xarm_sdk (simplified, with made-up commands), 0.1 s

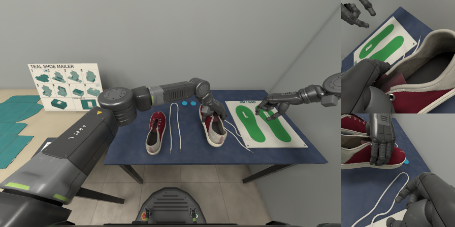R 436 -432 200, -12 12 -98, 71 71 0, 17, tips 15 24 124, 15 70 126, 6 43 74, -10 40 66, -21 39 60. L 463 -220 129, 0 0 -100, 4 100 0, 72, tips 17 -3 125, 21 -88 125, 4 -91 125, -12 -94 122, -27 -93 108. Base. Head 0 46. Camera 100 -5 603, 66 0 -75, 0 -100 0
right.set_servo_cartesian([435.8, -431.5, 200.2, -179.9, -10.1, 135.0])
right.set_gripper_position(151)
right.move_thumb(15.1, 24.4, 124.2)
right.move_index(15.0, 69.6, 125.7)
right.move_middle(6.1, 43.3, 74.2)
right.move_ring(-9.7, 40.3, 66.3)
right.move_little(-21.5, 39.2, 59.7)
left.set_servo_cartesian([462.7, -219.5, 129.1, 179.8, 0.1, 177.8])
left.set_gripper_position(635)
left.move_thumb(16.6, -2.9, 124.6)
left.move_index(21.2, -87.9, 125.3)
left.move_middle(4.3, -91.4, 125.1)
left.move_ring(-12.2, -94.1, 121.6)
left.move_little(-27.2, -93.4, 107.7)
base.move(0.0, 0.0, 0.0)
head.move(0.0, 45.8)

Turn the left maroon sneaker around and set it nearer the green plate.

right.set_servo_cartesian([435.8, -430.8, 200.4, -179.9, -10.1, 135.0])
right.set_gripper_position(148)
right.move_thumb(15.4, 24.8, 124.8)
right.move_index(15.6, 69.1, 125.8)
right.move_middle(6.0, 43.5, 73.8)
right.move_ring(-9.7, 40.4, 65.6)
right.move_little(-21.7, 39.2, 59.7)
left.set_servo_cartesian([462.9, -218.7, 100.5, 179.9, 0.1, 177.6])
left.set_gripper_position(506)
left.move_thumb(16.0, -36.8, 120.5)
left.move_index(20.9, -70.6, 124.2)
left.move_middle(3.8, -83.1, 124.3)
left.move_ring(-12.5, -90.5, 122.4)
left.move_little(-27.5, -92.5, 108.2)
base.move(0.1, 0.0, 0.0)
